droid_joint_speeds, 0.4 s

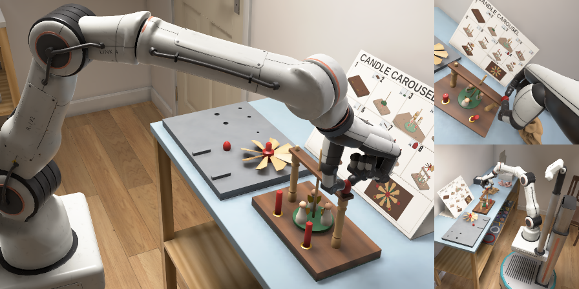R joints 34 19 82 13 65 -75, 651 -274 995, 0 -1 -100, 98 18 0, 4, tips 25 47 155, 26 81 157, 9 64 91, -14 60 81, -31 59 73. Torso joints 378. Base. Camera 129 -967 1609, 29 80 -53, 94 -34 0

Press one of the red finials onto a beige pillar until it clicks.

[0.00, 0.01, 0.06, 0.05, -0.07, -0.02, 1.00, 0.002, 0.019, -0.008, 0.005, -0.017, -0.008, 0.000, 0.000, 0.000, -0.001, 0.002, -0.001, 0.000, 0.000, 0.000, 0.000, 0.000, 0.000, 0.000]
